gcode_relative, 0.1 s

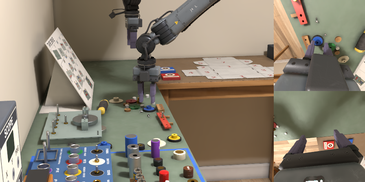R 138 -223 179, 1 3 -100, 6 -100 -3, 94. L 113 209 46, 0 0 -100, 95 -32 0, 33. Base. Camera 268 1793 526, -7 -96 -27, -100 8 -2

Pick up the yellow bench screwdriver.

T2 G91 G1 X22.1 Y-0.9 Z6.3 A0.0 B0.0 C1.4 S52.3
